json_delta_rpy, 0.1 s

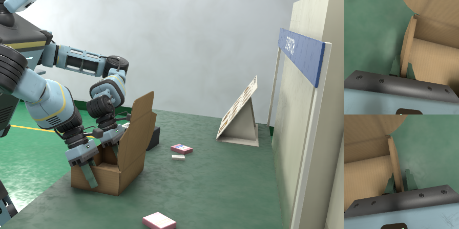R 513 -142 35, 51 -6 -86, 0 -100 6, 23. L 516 95 24, 48 -1 -88, -3 -100 0, 10. Base. Camera 961 -1236 552, -20 95 -24, 97 23 9

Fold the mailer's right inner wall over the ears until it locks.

{"right": {"position": {"x": 0.1, "y": 0.2, "z": -6.1}, "grip": 0.18}, "left": {"grip": 0.06}}
